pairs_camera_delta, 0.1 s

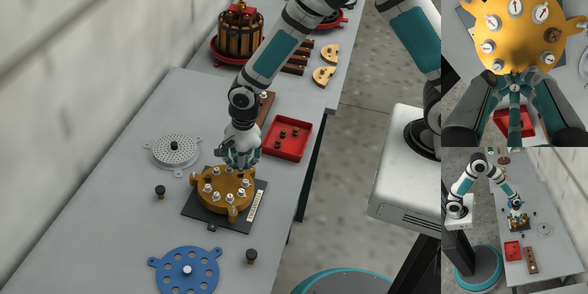R 57 47 1248, -1 72 70, 6 -70 72, 11, tips 0 -13 146, 13 -5 146, 8 11 146, -8 11 146, -12 -4 146. Base. Camera 1010, 2 -72 -69

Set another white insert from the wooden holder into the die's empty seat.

position x=+0 y=+11 z=+10 rotation rx=-0.2 ry=-0.2 rz=+0.1 grip=-11 thumb thumb_x=+0 thumb_y=+12 thumb_z=-7 index index_x=-17 index_y=+6 index_z=-10 middle middle_x=-9 middle_y=-13 middle_z=-9 ring ring_x=+10 ring_y=-14 ring_z=-10 little little_x=+17 little_y=+6 little_z=-11 | base forward=+0 left=+0 turn_left=+0.0
